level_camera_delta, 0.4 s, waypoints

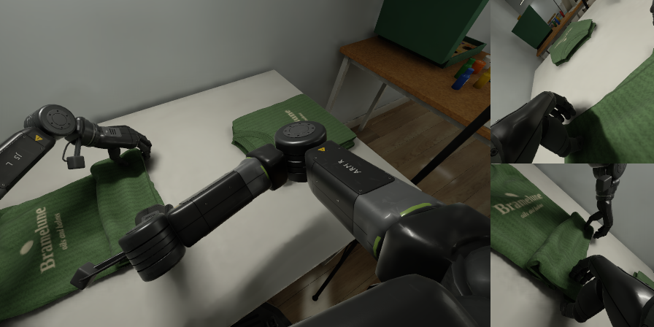R -187 529 189, 1 100 -2, -50 2 87, 47, tips 15 15 124, 21 78 125, 4 78 125, -12 78 122, -28 80 109. L -313 530 427, -3 99 11, -87 3 -50, 41, tips 15 -19 124, 21 -75 125, 4 -74 125, -13 -75 122, -28 -77 109. Base. Head -20 49. Camera 558, 2 79 62, 100 -2 0

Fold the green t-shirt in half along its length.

R500503499500500500501t500500500i500500500m500500500r500500500l500499500 L499504501500500500499t500499500i500500500m500500500r500500500l500500500
